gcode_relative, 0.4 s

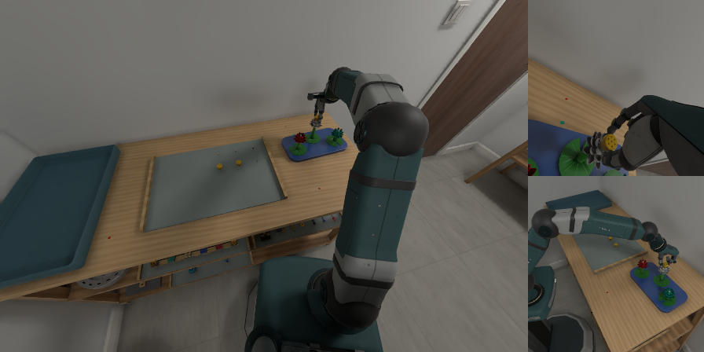R 731 11 146, 0 0 -100, 100 -1 0, 15, tips 8 24 125, 22 64 126, 7 44 69. Camera 14 181 615, 60 6 -80, 10 -99 0

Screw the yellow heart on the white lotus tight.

G91 G1 X0.0 Y-0.4 Z0.0 A0.0 B0.0 C0.0 S0.0
M100 (thumb) 5.5 14.4 -0.8
M100 (index) -3.0 -14.4 -3.3
